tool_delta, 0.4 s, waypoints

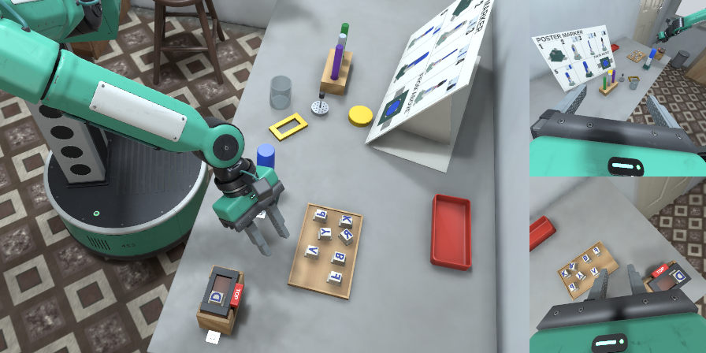R 25 779 401, 44 81 -39, -67 1 -75, 36. L 58 567 1218, 31 45 -84, -94 4 -33, 110. Base. Camera 931, 1 83 56, 100 -1 0

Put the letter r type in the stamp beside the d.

R506451519532505460500 L500500500500500500500 B500500500
